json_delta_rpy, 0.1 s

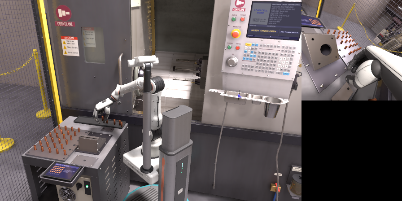R 487 166 962, 6 9 -99, 47 88 11, 18, tips 22 47 177, 33 86 178, 9 86 178, -14 57 94, -30 55 85. Base. Camera -1005 972 1863, 68 -61 -40, -66 -75 1

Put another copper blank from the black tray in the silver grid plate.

{"arm": {"position": {"x": -1.5, "y": -22.5, "z": -1.0}, "rotation": {"roll": 0.4, "pitch": 0.0, "yaw": 1.6}, "grip": 0.12}}
